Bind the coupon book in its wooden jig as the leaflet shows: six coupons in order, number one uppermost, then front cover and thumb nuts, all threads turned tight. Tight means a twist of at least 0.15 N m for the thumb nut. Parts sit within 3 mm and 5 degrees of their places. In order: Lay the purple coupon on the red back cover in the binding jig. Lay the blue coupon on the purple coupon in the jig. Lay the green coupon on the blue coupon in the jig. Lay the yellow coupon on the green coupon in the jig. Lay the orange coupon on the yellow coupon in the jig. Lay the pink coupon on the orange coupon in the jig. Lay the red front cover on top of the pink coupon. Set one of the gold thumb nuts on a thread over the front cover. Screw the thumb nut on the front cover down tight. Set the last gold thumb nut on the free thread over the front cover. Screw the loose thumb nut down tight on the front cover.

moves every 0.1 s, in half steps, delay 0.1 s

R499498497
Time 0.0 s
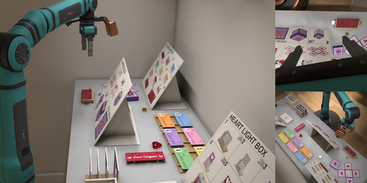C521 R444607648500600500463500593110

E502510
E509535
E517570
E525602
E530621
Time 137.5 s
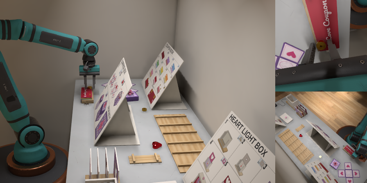C521 R438674705501600500403501476033

R498498499497352501500
R500498500497352500500
R500498500500352500500
R498498501500354500500
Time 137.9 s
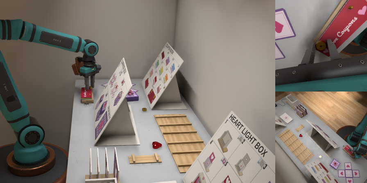C521 R438674705500600500452500412033

R498498499500378500500
R498498500500422500500
R498498500500462500500
hold
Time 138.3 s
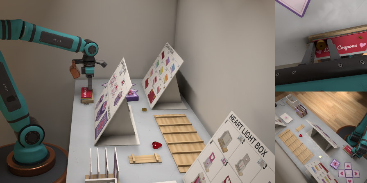C521 R438674705500600500520500402033

R498498500500498500478
hold
hold
hold
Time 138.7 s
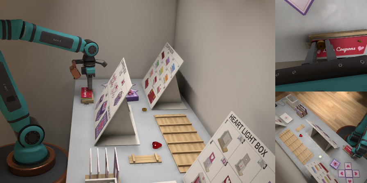C521 R438674706500600500526500403022

R498498499500524500500
R498498499500568500500
R498498500500610500500
R498498500500636500500
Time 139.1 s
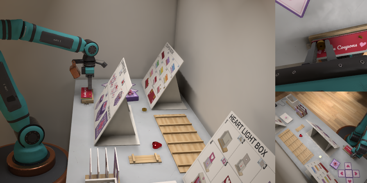C521 R438674706500600500507500400022

R498500500500644500500
R498500498500648500500
R497500499500648500500
R499500498500648500500
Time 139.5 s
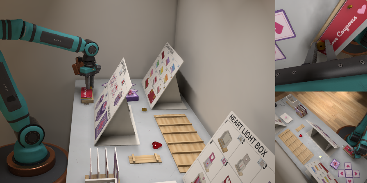C521 R438674705500600500433500425022

R499500499500648500500
R498500499500648500500
R498500499501648498500
R498500500500646498500
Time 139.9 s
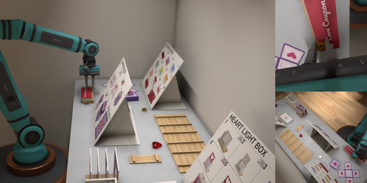C521 R438674705500600500400500498022

R498500500500646498500
R498500501500648500500
R500500500500648500500
R500500500502648499500
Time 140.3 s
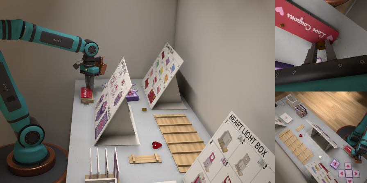C521 R438674705500600500431500572022

R500500500501648498500
R498500499501648498500
R498500499500648500500
R498500500500648500500
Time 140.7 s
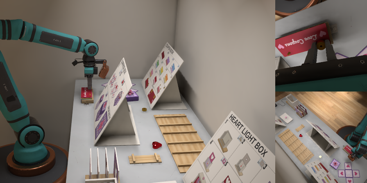C521 R438674706500600500506500600022

R500500500500648500500
R499500498500648500500
R499500498500648500500
R499500499500648500500
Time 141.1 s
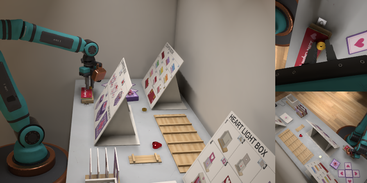C521 R438675706500600500577500564022

R498500499501646498500
R498500499500646500500
R498500500500648500500
R498500500500648500500
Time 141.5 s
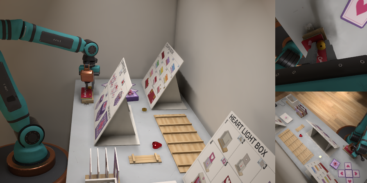C521 R438675706500600500599500487022

R498500499500624500500
R499500498500580500500
R499500498
hold
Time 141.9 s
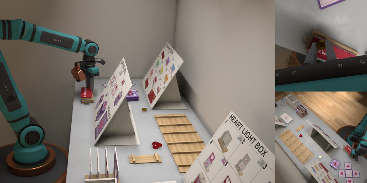C521 R438675705500600500572500431022

hold
hold
R499500499501498499511
hold
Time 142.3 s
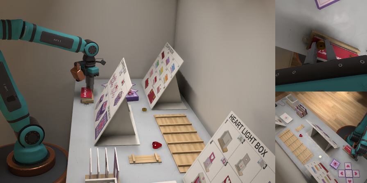C521 R438675705500600500570500429022

hold
hold
R497498500500492500500
R497498500499454499500
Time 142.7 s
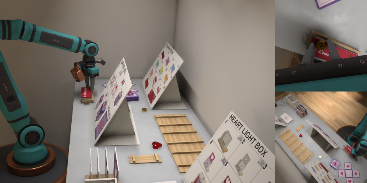C521 R438675705500600500571500429033

R497498500499410499500
R500498500499374499500
R500498500500358500500
R500498500500354500500
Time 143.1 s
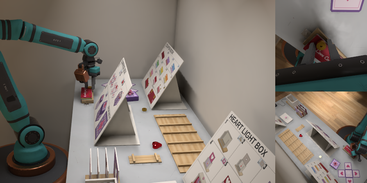C521 R438675706501600500595499469033

R498498498500352500500
R498496498498352500500
R498496500498352500500
R498496499498352499500
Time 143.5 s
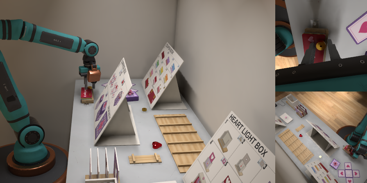C521 R438675705500600500587500549033

R498498499500354500500
R499498499500354500500
R497498499500354500500
R497498499500352500500
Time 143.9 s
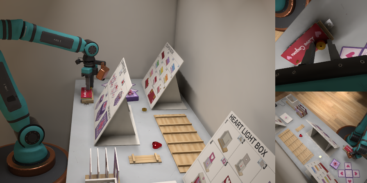C521 R438675705500600499524501597033

R498498498500352500500
R498498500500352500500
R498498499500352500500
R498498499500352500500
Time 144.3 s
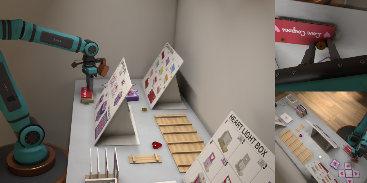C521 R438675706500600499445501583033

R498498499500352500500
R499498498501352502500
R499498498501354502500
R500498500500354500500
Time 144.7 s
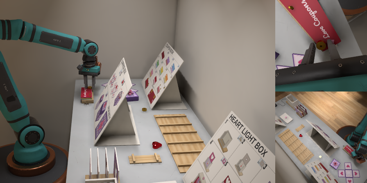C521 R438675705501600500401501516033

R498498500500354500500
R498498500500352500500
R498498499498352499500
R498498499498352499500
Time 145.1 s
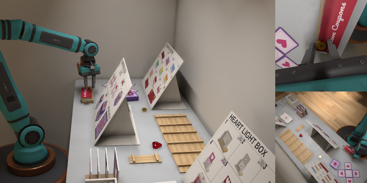C521 R438675705501600500421501439033

R499498499499352501500
R497496499498352501500
R500498500498360501500
R498498500500398500500
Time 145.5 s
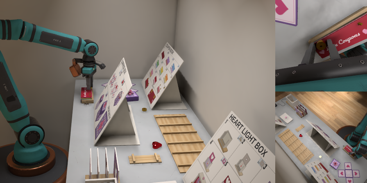C521 R438675705500600500491500400033

hold
hold
R498498500500494500479
hold
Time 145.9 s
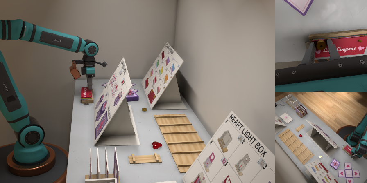C521 R438675706500600500525500403033

hold
hold
R498498499500508500500
R498498499500546500500
R498498499500590500500
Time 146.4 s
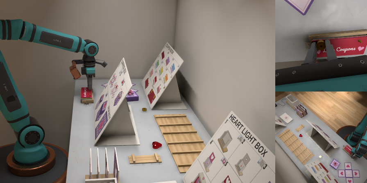C521 R438675706500600500525500403024

R498498500500626500500
R498498500500642500500
R500498500500646500500
R499498498500646500500
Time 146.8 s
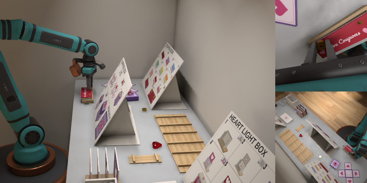C521 R438675706500600500469500405024

R499498498502646499500
R499498499501646499500
R498498499501648498500
R498498499501648498500
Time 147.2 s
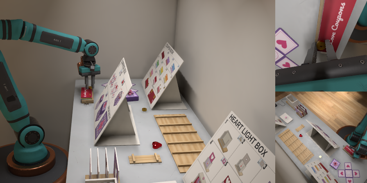C521 R438675705500600500409500458024

R498498500500648500500
R498498500500646500500
R498498500500646500500
R498498501501646497500
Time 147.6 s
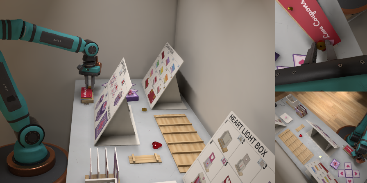C521 R438675705500600500407500538024

R499498498501648497500
R499498499501648499500
R498498499500648500500
R498498499500642500500
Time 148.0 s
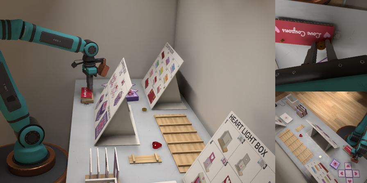C521 R438675705500600500464500593024

R498498500500618500500
R498498500500590500500
R498498500500568500500
R498498501500556500500
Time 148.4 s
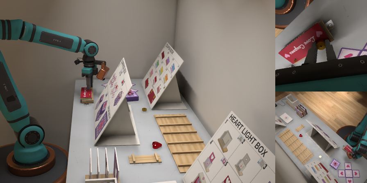C521 R438675705500600500532500595022

R498498501500538500500
R498498501500522500500
hold
hold
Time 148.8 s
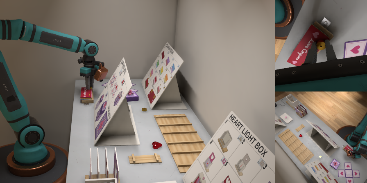C521 R438675705500600500554500584022

hold
R500498500500500500521
hold
hold
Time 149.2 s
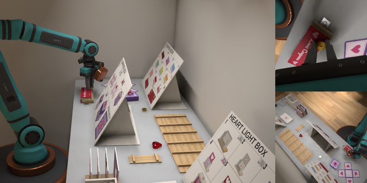C521 R438675705500600500555500583032

hold
R499494498
R504478499499502498500
R517460501498506497500
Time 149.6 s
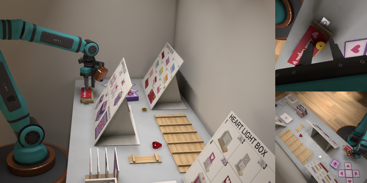C521 R438674705500600500555500583043

R554454502493516490500
R593460502489524483500
R624472503483532480500
R637482501481536479500
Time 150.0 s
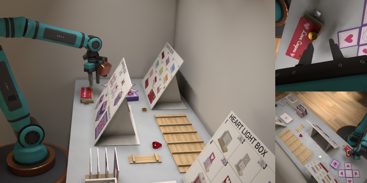C521 R448668706505600496562500578043

R638488497479538478500
R633490488478538479500
R627490475476538479500
R622488460475538480500
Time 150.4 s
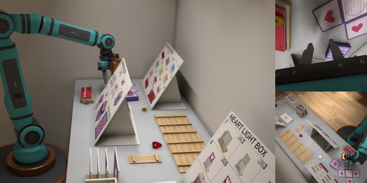C521 R470666705514598483577500564043

R616488446474538482500
R607488434473536483500
R601488421472536485500
R597488412472536485500
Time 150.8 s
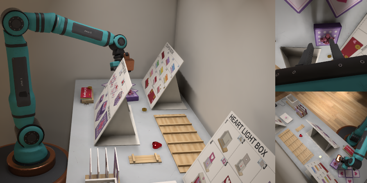C521 R488664697517592466589500546043

R591488402470538488500
R586488396472538490500
R579488390471536491500
R573488393473534492500
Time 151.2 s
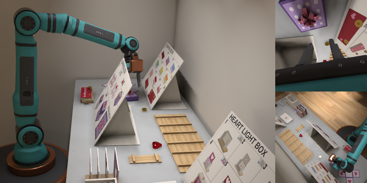C521 R503663682514585449596500527043

R558490409477528494500
R543492431480522496500
R523492457
R509496479492506499500
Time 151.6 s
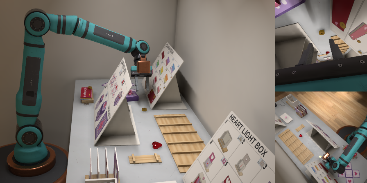C521 R512662668507578438599500512043

hold
hold
hold
R499512490500500500497
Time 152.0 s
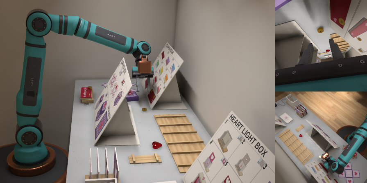C521 R513662666507577436600500510043

R500526478500500500494
R502542466
R502548460
R502544464
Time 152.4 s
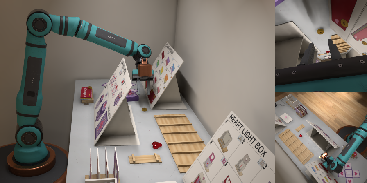C521 R514666663506577436600500510037

R501536470
R498524482
hold
R498502498
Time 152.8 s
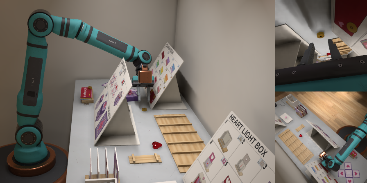C521 R514672658506577436600500510037

hold
hold
R499512492
R500526482
R500536476
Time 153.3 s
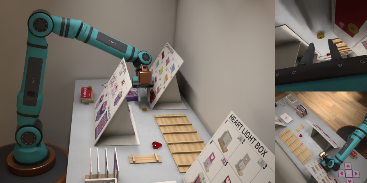C521 R514673657507577436599500510037

R501536474
R501532474
R500526476
R500518482
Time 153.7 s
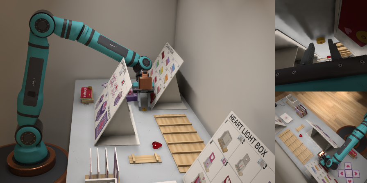C521 R514679653506577436600500510037

hold
hold
hold
R498498502500500500475
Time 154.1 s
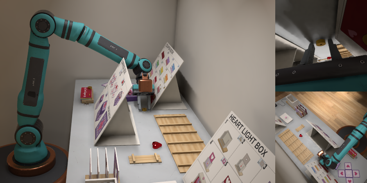C521 R515681651507577436599500510037

hold
hold
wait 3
R498486504
R497476510
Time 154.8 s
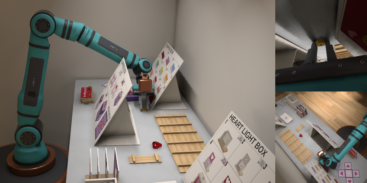C521 R515681652507577436600500510023

R496466516
R496462520
R495450530
R494438540
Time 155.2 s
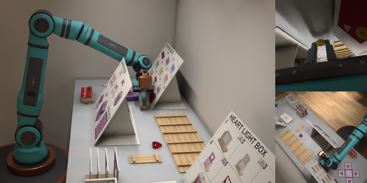C521 R514677654507577436599500510023

R493424552
R492422555
R493430552
R492446541
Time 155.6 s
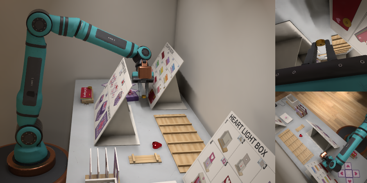C521 R513665662507577436599500510023

R487456533500496500500
R477460532500488500500
R459456542500476500500
R441452555500466500500
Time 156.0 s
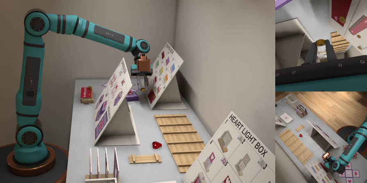C521 R511658668509577436599500513023

R427452567500458500500
R419452575500454500500
R416458572500450500500
R413466567502450501500
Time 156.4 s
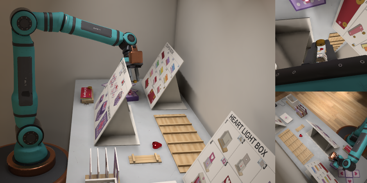C521 R500651678523576439593500535023

R410478553502450501500
R409488541502450501500
R407500523502450501500
R405512507500450500500
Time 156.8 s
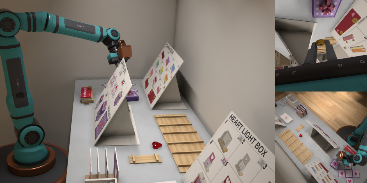C521 R486647687539576448580500560023

R402526490501450498500
R400538478501450499500
R398548467503450500500
R398556459501450502500
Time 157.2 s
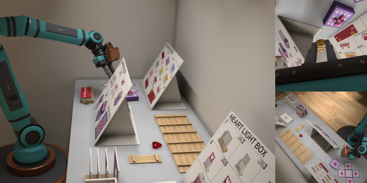C521 R471652686552576461560500580023

R400564455501452502500
R408568460500456500500
R430562468500466500500
R452552480500478500500
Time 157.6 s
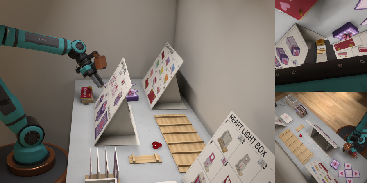C521 R455662679560576476538500593023

R474534488
hold
hold
hold
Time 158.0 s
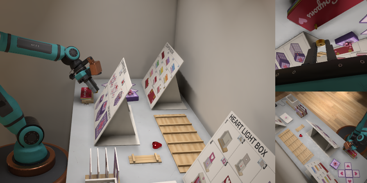C521 R451668677561576480531500595023

hold
R498498501
R494498502
R490500503
R487500504
R485500505
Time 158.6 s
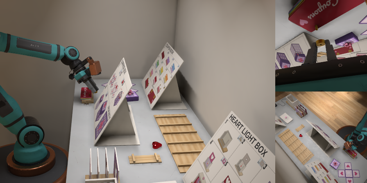C521 R450668677561576480531500595023

R485500505
R487500504
R487500504
R487500504
